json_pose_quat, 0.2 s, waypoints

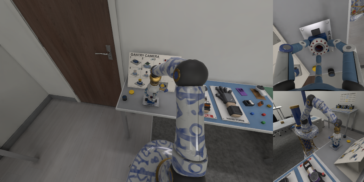R 545 124 63, 0 0 -100, -69 72 0, 56, tips 0 -36 146, 31 19 146, -31 19 146. Base. Camera 17 163 726, 65 10 -76, 15 -99 0
{"arm": {"position": [0.545, 0.124, 0.063], "rotation": [0.001, -0.373, 0.928, 0.000], "gripper": 0.056, "thumb": [0.000, -0.036, 0.146], "index": [0.031, 0.019, 0.146], "middle": [-0.031, 0.019, 0.146]}, "base": [0.000, 0.000, 0.000]}

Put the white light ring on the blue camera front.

{"arm": {"position": [0.545, 0.135, 0.088], "rotation": [0.001, -0.393, 0.920, 0.000], "gripper": 0.057, "thumb": [0.000, -0.037, 0.146], "middle": [-0.031, 0.019, 0.147]}}
